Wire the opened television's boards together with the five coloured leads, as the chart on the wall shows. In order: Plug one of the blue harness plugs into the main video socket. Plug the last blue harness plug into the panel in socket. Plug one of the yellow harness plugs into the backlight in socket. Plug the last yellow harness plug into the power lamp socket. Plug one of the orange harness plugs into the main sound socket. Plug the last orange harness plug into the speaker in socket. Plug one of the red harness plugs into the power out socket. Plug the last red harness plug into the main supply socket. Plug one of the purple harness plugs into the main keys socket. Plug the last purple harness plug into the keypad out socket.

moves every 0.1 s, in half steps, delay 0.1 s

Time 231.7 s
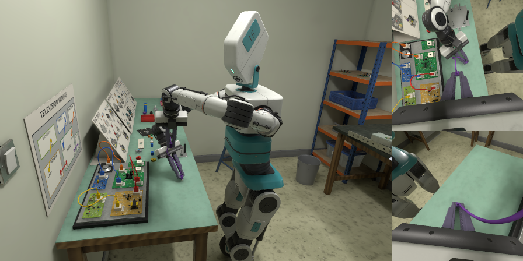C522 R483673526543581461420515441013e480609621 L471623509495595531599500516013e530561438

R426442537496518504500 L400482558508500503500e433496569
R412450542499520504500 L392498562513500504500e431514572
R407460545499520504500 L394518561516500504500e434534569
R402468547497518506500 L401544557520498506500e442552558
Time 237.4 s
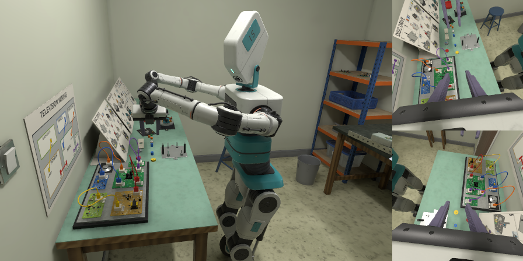C522 R444620580509582444401500484050e493586661 L453609509490582557599500516050e524568440

R595502530499500499500 L612526470e591520438
R595508530 L609536470e593530443
R593514528 L607542469e593536452
R593520528 L606548470e593540460
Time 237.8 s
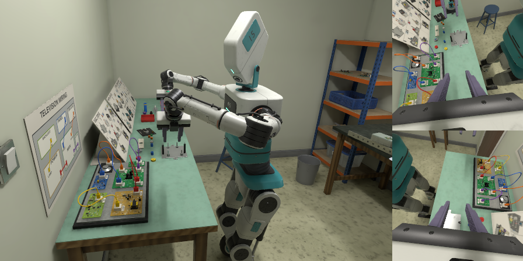C522 R465621586508582443401500485050e507586675 L477615502490582557599501516050e544572426

R592524530499500499500 L605552472e598546468
R582522526 L592548476e591542477
R564518518 L569538482
R538514513 L541524487
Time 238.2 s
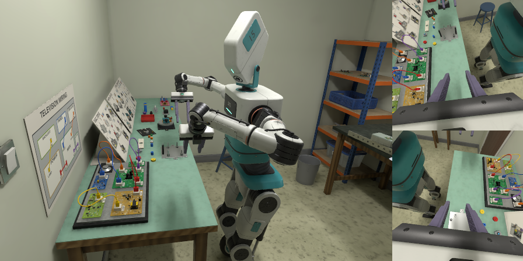C522 R484625592508582443401499485050e524588686 L498624497490582557599501516050e565581419

L517512494
R501502501
hold
L500500500500500500500
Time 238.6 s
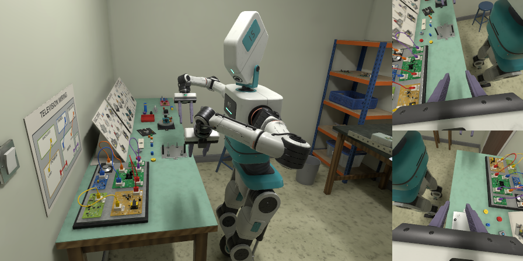C522 R487627593509582443401500485050e528588688 L502627495491582557599500515050e571584418

hold
hold
R500500500
hold
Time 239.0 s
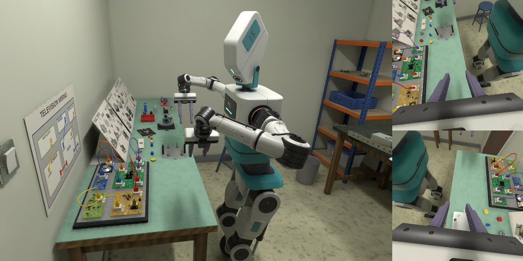C522 R487627593509582443401500485050e528588687 L502627495491582557599500515050e571584418

hold
hold
hold
hold
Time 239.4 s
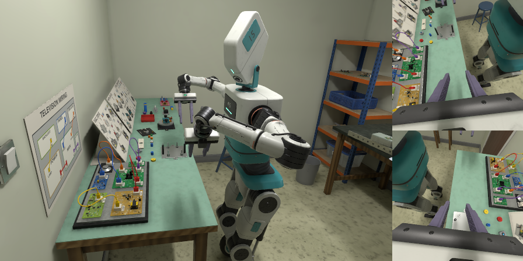C522 R487627593509582443401500485050e528588687 L502627495491582557599500515050e571584418

hold
hold
hold
hold
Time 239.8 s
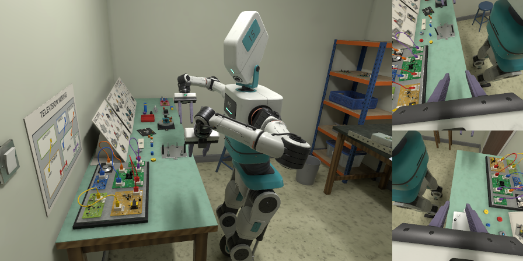C522 R487627593509582443401500485050e528588687 L502627495491582557599500515050e571584418

done
